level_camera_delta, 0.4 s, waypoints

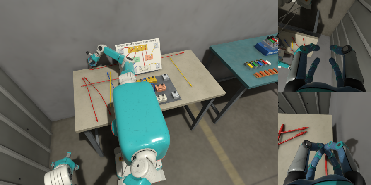R -464 997 1121, -67 72 -19, 27 48 83, 2, tips 0 -8 117, 6 0 116, 0 7 116, -6 0 116. L -328 762 177, -31 86 41, -19 37 -91, 40, tips 0 27 123, 26 0 123, 0 -27 123, -27 0 123. Base. Camera 1075, 1 79 62, 100 -1 0

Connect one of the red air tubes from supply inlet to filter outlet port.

R497500498500500500498t500504497i492500494m500490493r509500494 L499500502500500500499t500500500i500500500m500499500r500500500 B500500500
